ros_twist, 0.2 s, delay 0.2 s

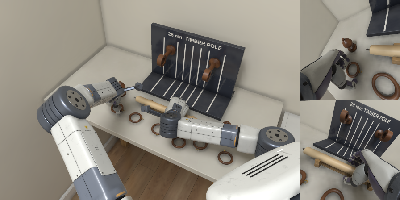R 667 155 35, 45 13 -88, 84 -39 37, 50, tips 15 14 124, 21 79 125, 4 79 126, -12 80 122, -27 81 109. L 698 387 16, 0 0 -100, -94 -34 0, 43, tips 15 -7 119, 15 -86 120, 6 -43 74, -10 -40 66, -22 -39 59. Base. Camera -92 166 866, 70 7 -71, 8 -100 -2

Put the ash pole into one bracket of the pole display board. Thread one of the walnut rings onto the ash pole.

right_twist: {linear: {x: 0.000, y: 0.000, z: 0.000}, angular: {x: 0.00, y: 0.00, z: 0.00}}
right_gripper: {position: 0.024}
right_thumb: {thumb_x: 0.003, thumb_y: 0.014, thumb_z: -0.005}
right_index: {index_x: 0.000, index_y: -0.006, index_z: -0.002}
right_middle: {middle_x: 0.000, middle_y: 0.008, middle_z: -0.002}
right_ring: {ring_x: 0.000, ring_y: -0.013, ring_z: 0.000}
right_little: {little_x: 0.000, little_y: -0.014, little_z: 0.000}
left_twist: {linear: {x: 0.000, y: 0.004, z: -0.025}, angular: {x: 0.00, y: 0.00, z: 0.00}}
left_gripper: {position: 0.032}
left_thumb: {thumb_x: 0.003, thumb_y: -0.012, thumb_z: -0.004}
left_index: {index_x: 0.004, index_y: 0.016, index_z: -0.014}
left_middle: {middle_x: 0.000, middle_y: 0.000, middle_z: 0.000}
left_ring: {ring_x: 0.000, ring_y: 0.000, ring_z: 0.000}
left_little: {little_x: 0.000, little_y: 0.000, little_z: 0.000}
cmd_vel: {linear: {x: 0.000, y: 0.000}, angular: {z: 0.00}}
